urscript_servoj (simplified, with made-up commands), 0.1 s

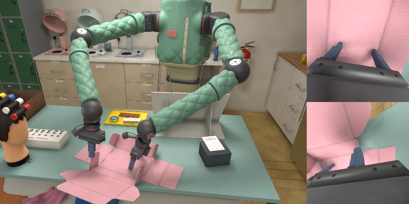R joints 87 28 -116 69 86 -55 51, 991 -207 977, 22 -2 -98, -10 -100 0, 0. L joints 76 17 -105 68 98 -54 -50, 886 -39 897, -3 -31 -95, -99 10 0, 89. Torso joints 893. Base. Camera 1652 297 1638, -85 -27 -45, -30 95 0
right: servoj([1.5222, 0.4830, -2.0160, 1.2007, 1.5090, -0.9614, 0.8963])
right: rq_move(255)
left: servoj([1.3206, 0.3029, -1.8357, 1.1788, 1.7191, -0.9454, -0.8725])
left: rq_move(48)
set_torso([0.893])
set_base([0.000, 0.000, 0.0000])

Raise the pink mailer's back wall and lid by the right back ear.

right: servoj([1.5531, 0.5118, -2.0604, 1.3016, 1.4457, -0.9268, 0.9965])
left: servoj([1.3126, 0.2988, -1.8383, 1.1698, 1.7153, -0.9360, -0.8676])
set_torso([0.892])
set_base([0.000, 0.000, -0.0001])
